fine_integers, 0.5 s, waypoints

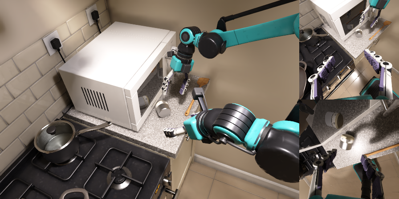R 724 -298 132, 16 29 -94, -65 -69 -32, 78. L 590 -26 272, 57 -39 -72, -56 -83 1, 92. Camera 442 403 827, 36 -62 -70, -90 -44 -7
72428,-29796,13235,-26143,10264,-603,7785,58992,-2602,27208,26022,-7904,10467,9174

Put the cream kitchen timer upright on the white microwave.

74306,-29231,11481,-25412,10673,209,7785,57394,-43,27661,26735,-7640,9797,9174
